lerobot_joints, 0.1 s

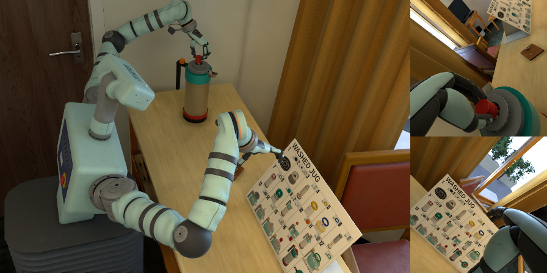R joints 116 91 -51 107 136 -120 87, 490 -286 397, 0 0 -100, 100 0 0, 81, tips 12 -32 89, 18 110 90, 3 110 91. L joints 91 95 -49 78 147 -97 1, 555 423 310, 1 0 -100, -76 65 0, 21, tips 11 -22 104, 20 -55 105, 5 -56 106. Torso joints 137. Base. Camera 14 -1063 1290, 28 69 -67, 95 -31 7
{"right_j1.pos": 115.6, "right_j2.pos": 90.7, "right_j3.pos": -51.3, "right_j4.pos": 107.2, "right_j5.pos": 135.7, "right_j6.pos": -120.4, "right_j7.pos": 87.0, "right_grip.pos": 100, "right_thumb_x.pos": 12.4, "right_thumb_y.pos": -31.6, "right_thumb_z.pos": 88.9, "right_index_x.pos": 17.6, "right_index_y.pos": 109.8, "right_index_z.pos": 89.5, "right_middle_x.pos": 3.2, "right_middle_y.pos": 110.4, "right_middle_z.pos": 91.2, "left_j1.pos": 90.7, "left_j2.pos": 95.5, "left_j3.pos": -49.3, "left_j4.pos": 78.0, "left_j5.pos": 147.1, "left_j6.pos": -97.3, "left_j7.pos": 0.6, "left_grip.pos": 26, "left_thumb_x.pos": 11.3, "left_thumb_y.pos": -22.3, "left_thumb_z.pos": 104.4, "left_index_x.pos": 20.4, "left_index_y.pos": -55.4, "left_index_z.pos": 105.2, "left_middle_x.pos": 5.3, "left_middle_y.pos": -56.3, "left_middle_z.pos": 105.5, "t1.pos": 136.8, "forward.pos": 0.0, "left.pos": 0.0, "turn_left.pos": 0.0}

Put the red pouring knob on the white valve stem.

{"right_j1.pos": 115.6, "right_j2.pos": 90.7, "right_j3.pos": -51.3, "right_j4.pos": 107.2, "right_j5.pos": 135.7, "right_j6.pos": -120.4, "right_j7.pos": 87.0, "right_grip.pos": 100, "right_thumb_x.pos": 12.5, "right_thumb_y.pos": -31.7, "right_thumb_z.pos": 88.7, "right_index_x.pos": 17.6, "right_index_y.pos": 109.9, "right_index_z.pos": 89.4, "right_middle_x.pos": 3.2, "right_middle_y.pos": 110.4, "right_middle_z.pos": 91.1, "left_j1.pos": 90.7, "left_j2.pos": 95.5, "left_j3.pos": -49.2, "left_j4.pos": 78.4, "left_j5.pos": 147.0, "left_j6.pos": -97.1, "left_j7.pos": 0.9, "left_grip.pos": 7, "left_thumb_x.pos": 12.6, "left_thumb_y.pos": -37.2, "left_thumb_z.pos": 100.5, "left_index_x.pos": 19.0, "left_index_y.pos": -48.3, "left_index_z.pos": 103.3, "left_middle_x.pos": 5.0, "left_middle_y.pos": -48.8, "left_middle_z.pos": 103.1, "t1.pos": 136.8, "forward.pos": 0.0, "left.pos": 0.0, "turn_left.pos": 0.0}
